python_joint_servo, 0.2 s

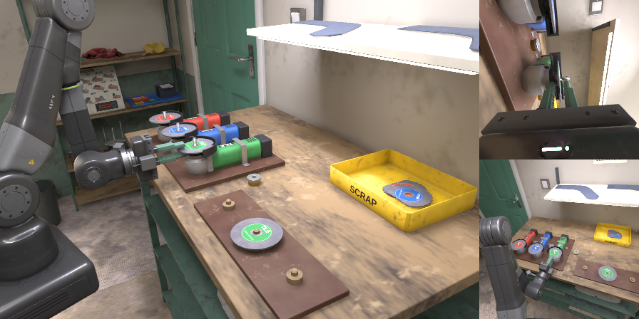R joints -7 41 136 26 -87 89, 460 -106 94, 95 -32 0, 0 0 100, 16. Torso joints 360. Base. Camera -54 -884 474, 62 67 -42, 71 -70 -7
arm.servo_j([-0.127, 0.710, 2.381, 0.453, -1.524, 1.548])
arm.gripper.move(0.016)
torso.move(0.360)
base.move(0.000, 0.000, 0.000)

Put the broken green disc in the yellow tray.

arm.servo_j([-0.131, 0.707, 2.379, 0.457, -1.519, 1.546])
arm.gripper.move(0.000)
